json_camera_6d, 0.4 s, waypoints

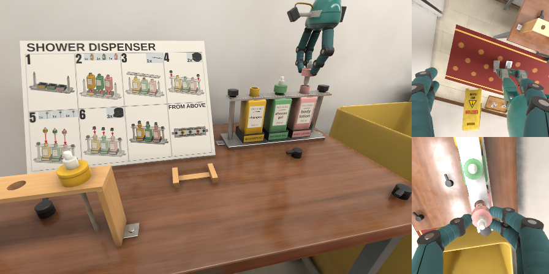R 272 -181 490, -1 89 47, -6 -46 88, 24, tips 0 -20 145, 12 21 146, -12 20 146. L -445 -53 -88, 0 89 46, 89 -21 40, 126, tips 0 75 145, 12 -74 147, -12 -74 147. Base. Head -27 27. Camera 265, 0 -89 -45
{"right": {"position": [0.272, -0.181, 0.490], "rotation": [-0.998, 0.023, -0.060, -0.064, -0.465, 0.883], "gripper": 0.024, "thumb": [0.000, -0.020, 0.145], "index": [0.012, 0.021, 0.146], "middle": [-0.012, 0.020, 0.146]}, "left": {"position": [-0.445, -0.053, -0.088], "rotation": [-0.454, -0.405, 0.794, 0.891, -0.208, 0.404], "gripper": 0.126, "thumb": [0.000, 0.075, 0.145], "index": [0.012, -0.074, 0.147], "middle": [-0.012, -0.074, 0.147]}, "base": [0.000, 0.000, 0.000], "head": [-0.471, 0.472]}

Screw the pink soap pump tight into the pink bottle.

{"right": {"position": [0.272, -0.177, 0.493], "rotation": [-0.998, 0.023, -0.061, -0.065, -0.465, 0.883], "gripper": 0.009, "thumb": [0.000, -0.006, 0.139], "index": [0.012, 0.011, 0.142], "middle": [-0.012, 0.009, 0.143]}, "left": {"position": [-0.445, -0.053, -0.088], "rotation": [-0.454, -0.405, 0.794, 0.891, -0.208, 0.404], "gripper": 0.126, "thumb": [0.000, 0.075, 0.145], "index": [0.012, -0.074, 0.147], "middle": [-0.012, -0.074, 0.147]}, "base": [0.000, 0.000, 0.000], "head": [-0.471, 0.472]}
